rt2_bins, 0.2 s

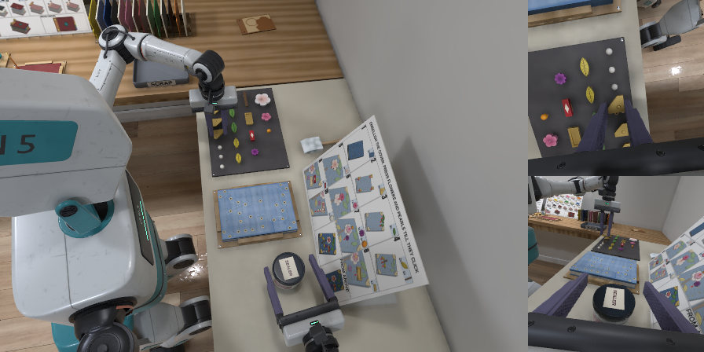R 438 -186 96, 7 95 -31, 100 -7 0, 105. L 395 298 59, 0 0 -100, -98 20 0, 31. Base. Camera 284 -343 898, 20 45 -87, 94 -35 3

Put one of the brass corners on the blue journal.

0 128 128 128 128 128 128 47 120 89 130 128 128 128 206 128 128 128
